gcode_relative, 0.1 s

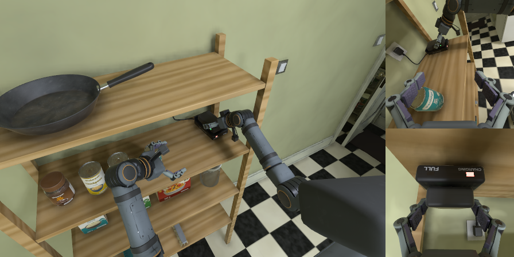R 789 -253 53, 78 8 -62, -11 99 0, 94. L 590 39 148, 38 -80 -47, -90 -20 -39, 106. Camera 115 210 709, 67 -35 -65, -46 -89 -1

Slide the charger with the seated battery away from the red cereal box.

T1 G91 G1 X-0.3 Y-0.2 Z-0.4 A0.0 B0.0 C0.0 S97.6
